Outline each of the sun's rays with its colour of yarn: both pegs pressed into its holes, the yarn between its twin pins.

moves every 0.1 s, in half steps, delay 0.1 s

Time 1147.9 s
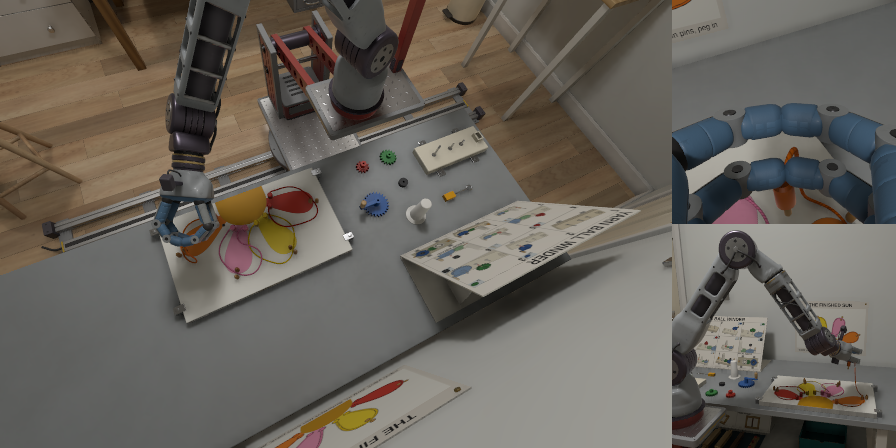C569 R436656293496542409400500505000t518494632i518504632m482507631r482494631e486554389

R491586519489500501500
R502560543489500501500
R518538562489500501500
R526524570491500500500
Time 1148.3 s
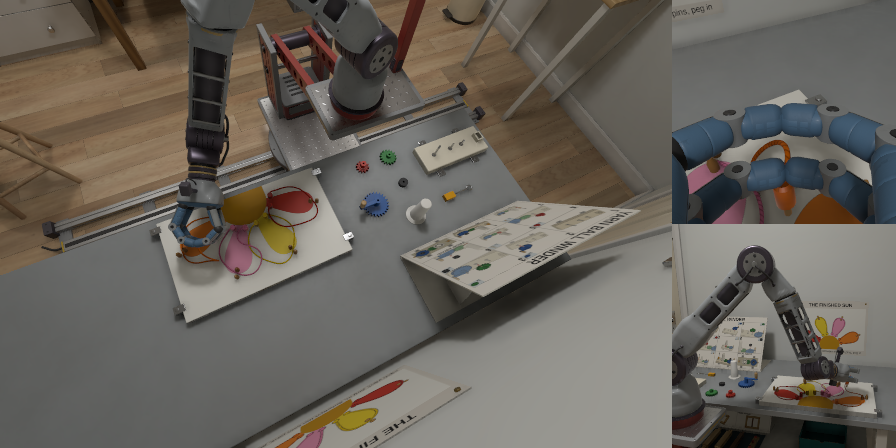C569 R436671299496535406400500505000t518494632i518504632m482507631r482494631e474564383

R527524563494500501500
R521524550
R514524535
R508516516
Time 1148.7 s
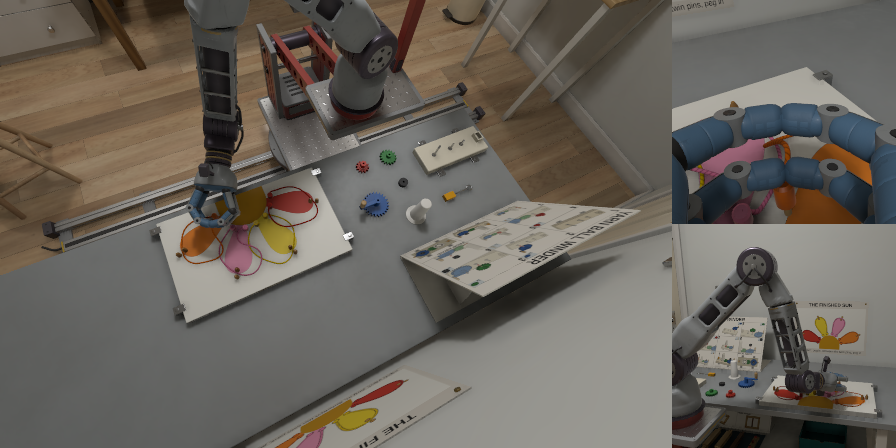C569 R441676311495531405400500505000t518494632i518504632m482507631r482494631e469566387

R504506505
hold
hold
hold
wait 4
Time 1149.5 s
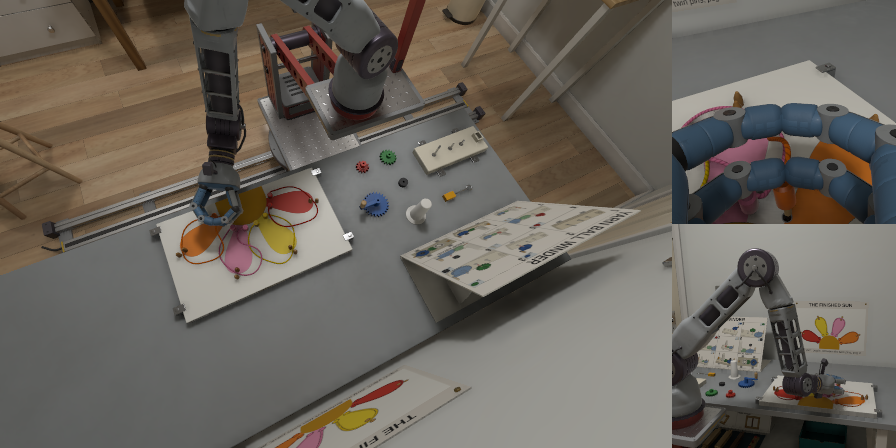C569 R442677312495531405400500505000t518494632i518504632m482507631r482494631e468567387

hold
hold
hold
hold
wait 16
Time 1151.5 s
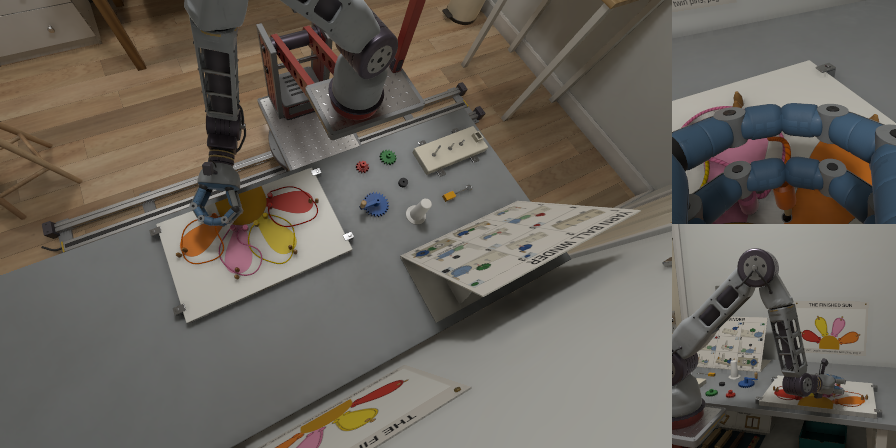C569 R442677312495531405400500505000t518494632i518504632m482507632r482494631e468567387

hold
hold
hold
hold
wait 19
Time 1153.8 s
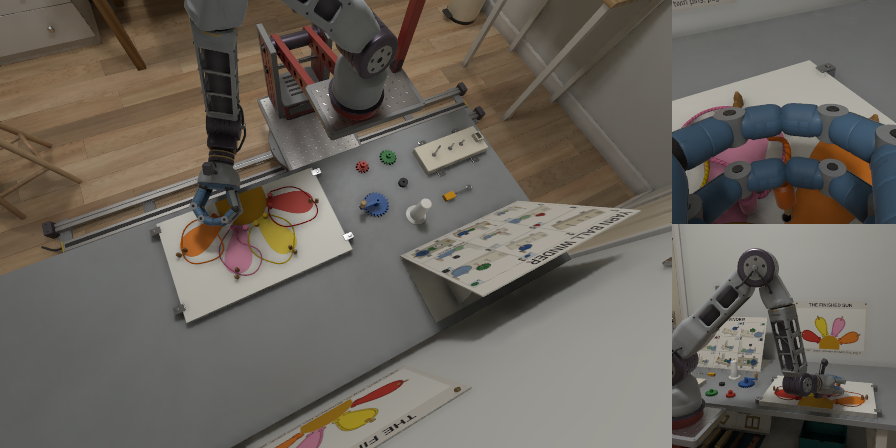C569 R442677312495531405400500505000t518494632i518504632m482507632r482494631e468567387

hold
hold
hold
hold
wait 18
